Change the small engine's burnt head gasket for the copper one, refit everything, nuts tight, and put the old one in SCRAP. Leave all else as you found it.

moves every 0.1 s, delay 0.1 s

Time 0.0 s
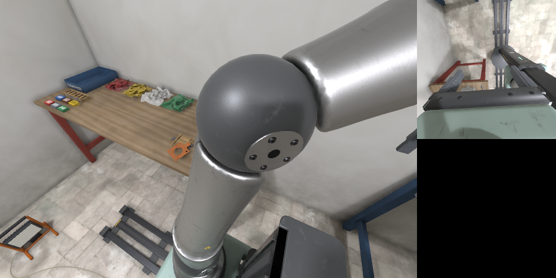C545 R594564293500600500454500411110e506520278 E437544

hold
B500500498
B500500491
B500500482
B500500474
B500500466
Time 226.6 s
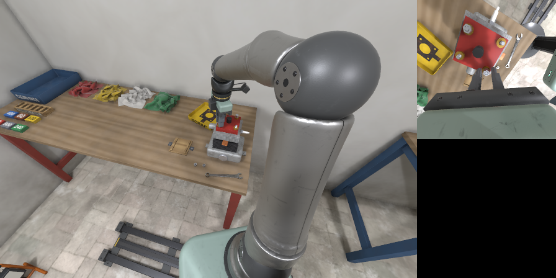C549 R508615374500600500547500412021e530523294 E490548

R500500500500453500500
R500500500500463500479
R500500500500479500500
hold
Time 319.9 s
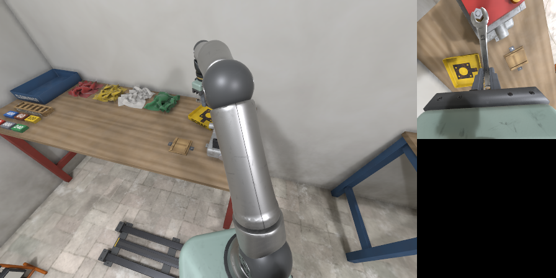C549 R493615407501600499435500424012e505540320 E490548

R503500499
hold
hold
R504500502500505500500
R507500506500510500500
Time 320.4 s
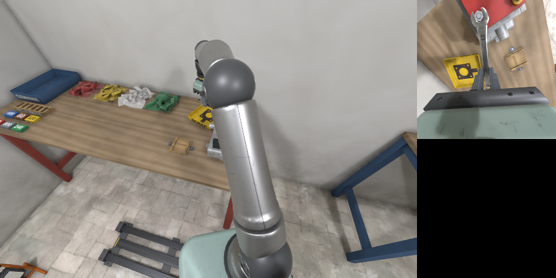C549 R494615407501600499435500424012e506540319 E490548

R510500508499514500500
R512500509500517500500
R514500509500518499500
R515500509500518499500
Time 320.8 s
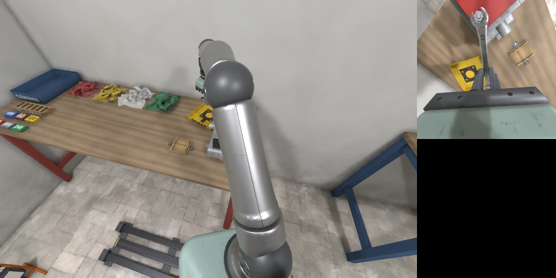C549 R497615410501600499421500438012e506542322 E490548

R516500508500519499500
R516500507500519500500
R517500506500518500500
R517500505500519499500
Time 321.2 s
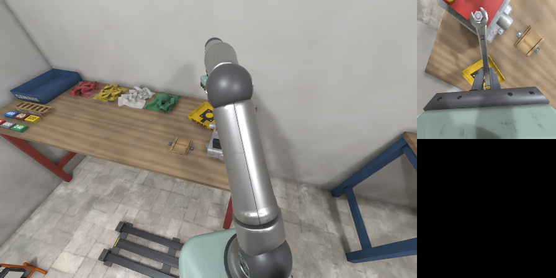C549 R503615414500600499408500461012e507545325 E490548

R518500504500519499500
R518500503500519499500
R519500501500519499500
R519500500499519500500
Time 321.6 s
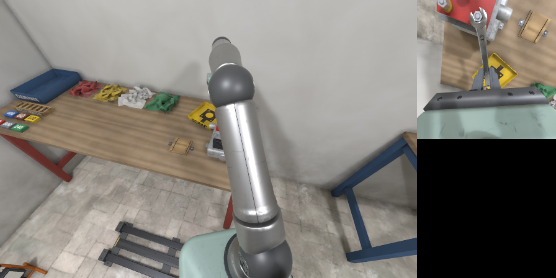C549 R510615416500600499400500491013e509546327 E490548

R520500499499519500500
R521500498500520499500
R520500496500520499500
R520500495499519499500
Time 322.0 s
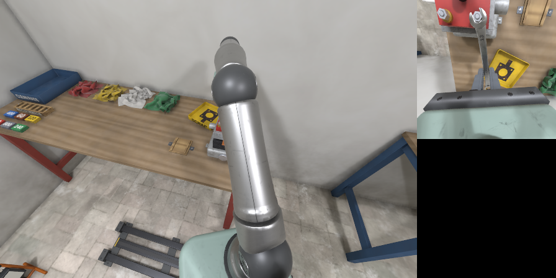C549 R517615416499600499402499518013e511546327 E490548

R520500493499520499500e499499498
R520500492499520499500e498498497
R519500490499519499500
R519499489499520499500
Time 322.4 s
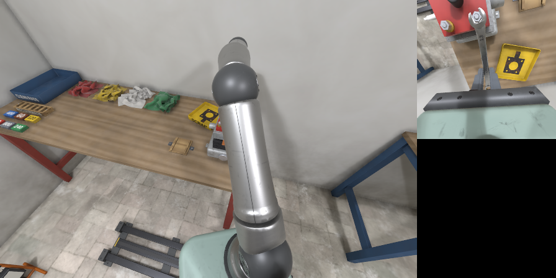C549 R524615414499600500410499544013e511544325 E490548

R518499488498520499500
R517499487498520499500
R517499485498520499500
R516499484498520499500
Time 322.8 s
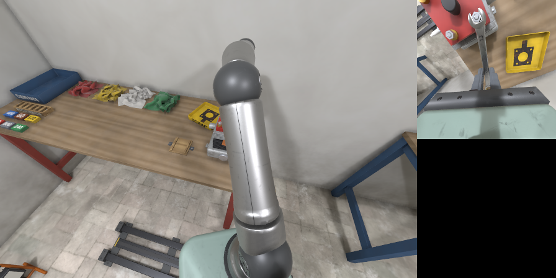C549 R530615411498600500426499567013e511542323 E490548

R515499483498520499500
R514499482498519499500
R512499483498516499500
R509499485498513499500
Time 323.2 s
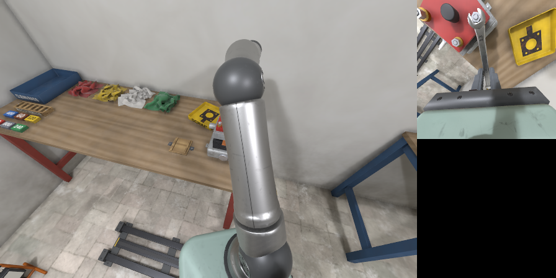C549 R535615406498600501446498584013e511539319 E490548

R507499489497509499500
hold
hold
R500499498498495500500
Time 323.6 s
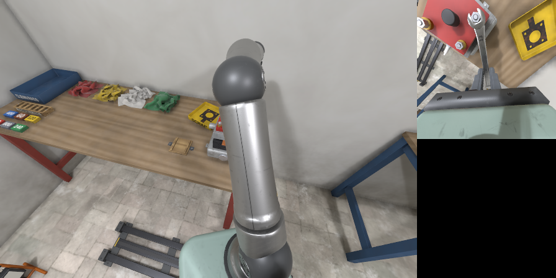C549 R536615404499600501453499588013e510539319 E490548

R498500503498489500500
R499500506499492500500
R503500507
R506499508500499500500
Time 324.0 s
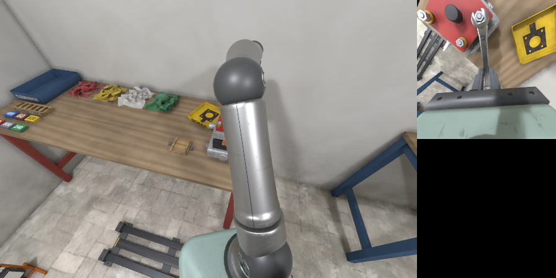C549 R536615406499600499444500583012e511541322 E490548

R507498509
R505493506
R501487500500498500500
R495485489500489500500
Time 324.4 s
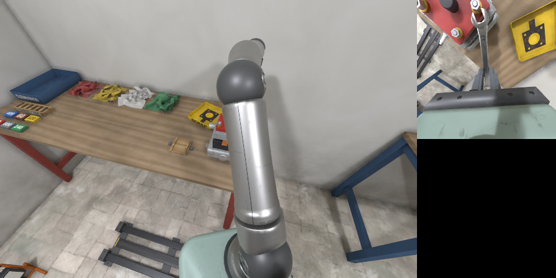C549 R538614409499600499444501583012e513542324 E490548

R489486477501478500500
R482491461501468500500
R476496450500460500500
R473499445500457500500
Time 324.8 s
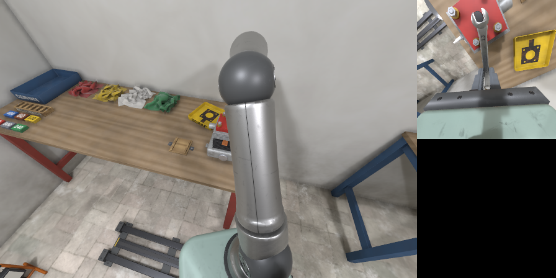C549 R534609399499600500421500561012e513533313 E490548

R473499444499457500500
R474499444499457500500
R474500445499456500500
R475504448499455500500
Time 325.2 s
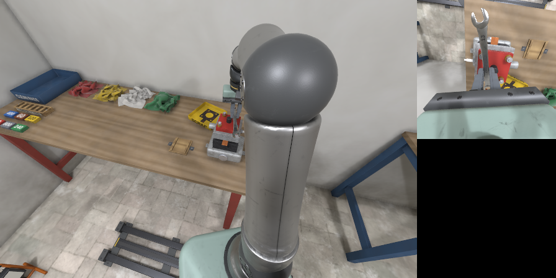C549 R522608374500600500400500498012e519522288 E490548

R477509452500454500500
R480516458500456500500
R483524464499459499500
R486538472499466499500
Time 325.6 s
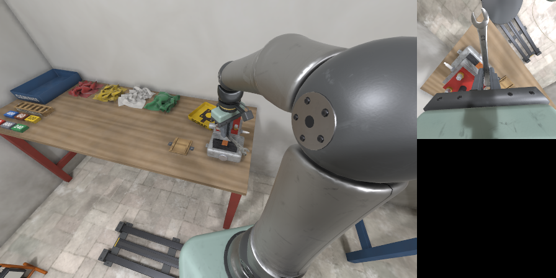C549 R511613353500600500425501434012e526518271 E490548

R489549478499474500500
R494557487499478500500
R498559495500479500500
R500559499500481500500e471510539
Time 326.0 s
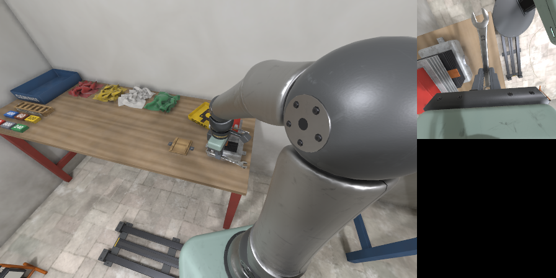C549 R506637343501600499465500406012e520519279 E490548

R500556499500482500500
R500546500500485500500
R501534500501489500500
R500523500501493500500
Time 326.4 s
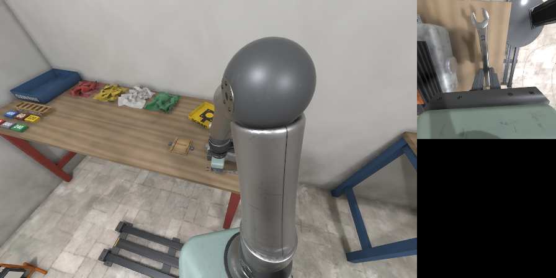C549 R507660342501600499489500401012e511525296 E490548

R500514500500497500500
R500509500
R500508500
hold
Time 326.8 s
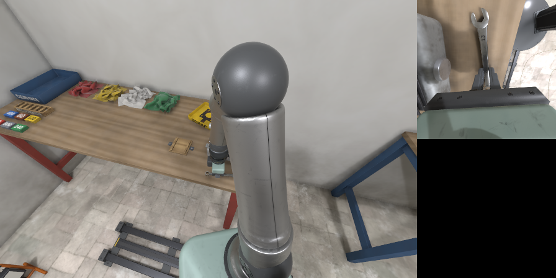C549 R507666342501600500494500400012e509527300 E490548

hold
hold
R500500500500500500520
hold
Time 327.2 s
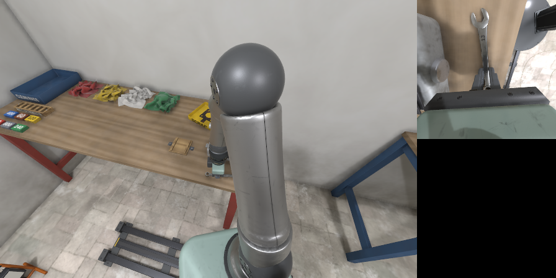C549 R507667342501600500494500400012e509528301 E490548

R500500500
hold
R500497500
R500490500
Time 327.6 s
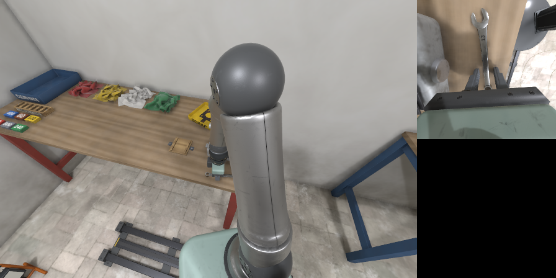C549 R507667342501600500494500400032e509528301 E490548

R500478500
R500465500500500501500
R500455500500500501518
R500450500
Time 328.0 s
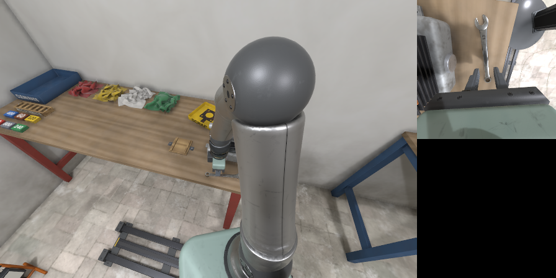C549 R506652342500600500494500400046e515522288 E490548

R499448500
R500448500
R500448500
R500447500
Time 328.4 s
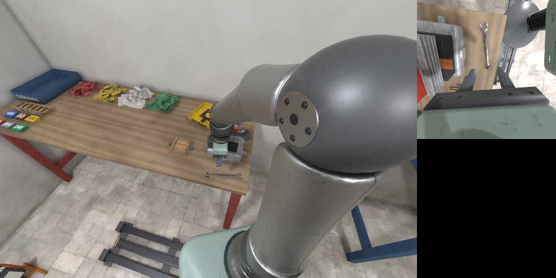C549 R507632342500600500494500400050e523518274 E490548

R499447500499500500540
R500448501499500500540
R500449501500500500540
R499452500500500500520
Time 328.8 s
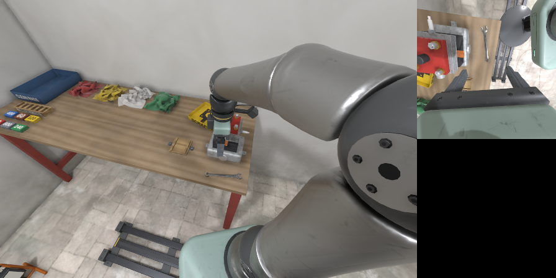C549 R507605342500600500494500400101e532517261 E490548

R499462500
R499475501
R500487501
hold
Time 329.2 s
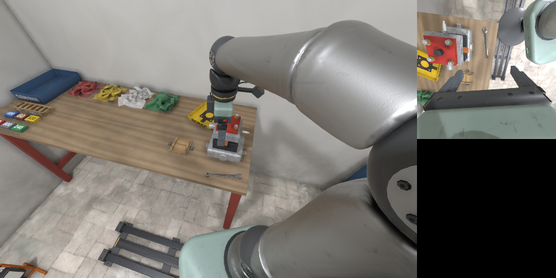C549 R506592343500600500494500400110e534517258 E490548

R500500500
hold
hold
hold
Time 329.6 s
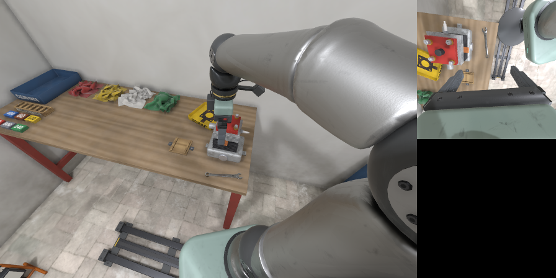C549 R506592342500600500494500400110e534517258 E490548

hold
hold
hold
hold
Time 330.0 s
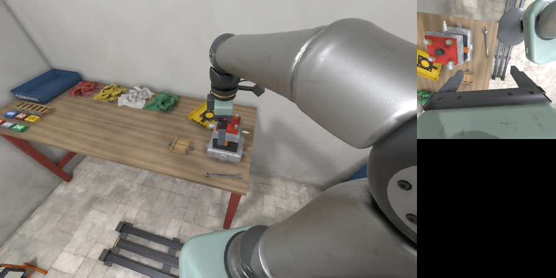C549 R506592342500600500494500400110e534517258 E490548

done
